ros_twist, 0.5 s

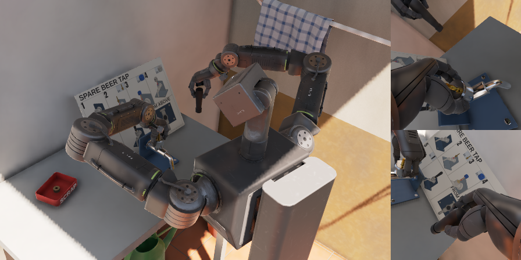R 534 -235 221, 0 0 -100, 79 61 0, 20, tips 13 22 104, 21 56 105, 4 55 105, -9 36 47, -19 35 43. L 504 -28 118, 0 2 -100, -34 94 2, 39, tips 13 -13 104, 21 -64 105, 5 -65 105, -9 -36 47, -18 -35 43. Base. Camera -521 727 1130, 59 -54 -60, -63 -77 6

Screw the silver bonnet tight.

right_twist: {linear: {x: 0.000, y: 0.000, z: 0.000}, angular: {x: 0.00, y: 0.00, z: 0.00}}
right_gripper: {position: 0.005}
right_thumb: {thumb_x: 0.000, thumb_y: 0.000, thumb_z: 0.000}
right_index: {index_x: 0.000, index_y: 0.000, index_z: 0.000}
right_middle: {middle_x: 0.000, middle_y: 0.000, middle_z: 0.000}
right_ring: {ring_x: 0.000, ring_y: 0.000, ring_z: 0.000}
right_little: {little_x: 0.000, little_y: 0.000, little_z: 0.000}
left_twist: {linear: {x: 0.001, y: 0.001, z: 0.000}, angular: {x: -0.01, y: -0.01, z: 1.80}}
left_gripper: {position: 0.040}
left_thumb: {thumb_x: 0.000, thumb_y: 0.000, thumb_z: 0.000}
left_index: {index_x: -0.002, index_y: -0.001, index_z: 0.000}
left_middle: {middle_x: 0.000, middle_y: 0.000, middle_z: 0.000}
left_ring: {ring_x: 0.000, ring_y: 0.003, ring_z: 0.015}
left_little: {little_x: 0.001, little_y: 0.004, little_z: 0.012}
cmd_vel: {linear: {x: 0.000, y: 0.000}, angular: {z: 0.000}}
